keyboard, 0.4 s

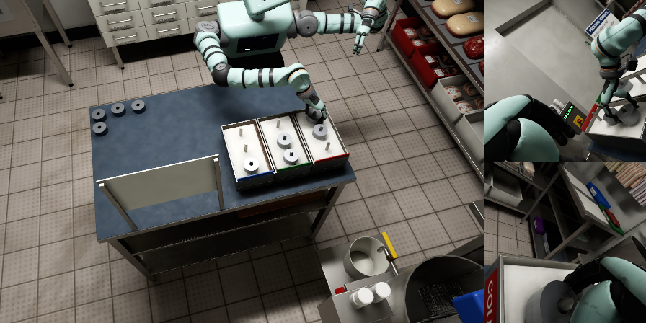R 290 1126 864, 1 100 0, 83 -1 -55, 47, tips 11 9 105, 18 69 105, 4 69 106. L 440 959 1051, -13 90 -42, 29 44 85, 24, tips 12 -21 105, 18 -57 105, 4 -57 105. Base. Camera 2075, 0 87 50, 100 0 0

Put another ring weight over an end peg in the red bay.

R> f8 x15 thumb 2 0 0
